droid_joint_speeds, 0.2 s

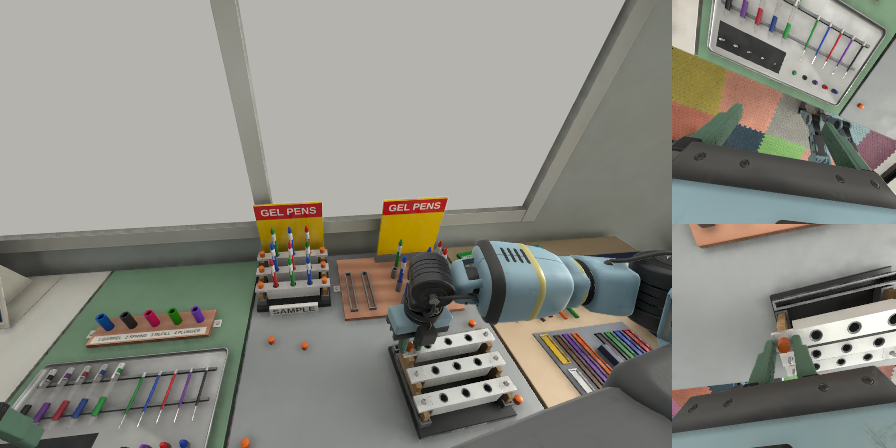R joints 80 58 -90 121 -109 81 -110, 360 -260 106, 0 0 -100, -10 -100 0, 24. L joints 108 83 -98 129 -91 88 -135, 327 382 237, 1 0 -100, 0 -100 0, 110. Torso joints 501. Base. Head -16 36. Camera 120 -24 648, 78 -22 -59, -27 -96 0

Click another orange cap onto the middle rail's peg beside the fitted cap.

[0.03, 0.01, 0.02, 0.02, 0.03, 0.03, 0.00, 0.73, 0.00, 0.00, 0.00, 0.00, 0.00, 0.00, 0.00, 0.00, 0.000, 0.000, 0.000, 0.00, 0.00, 0.00]
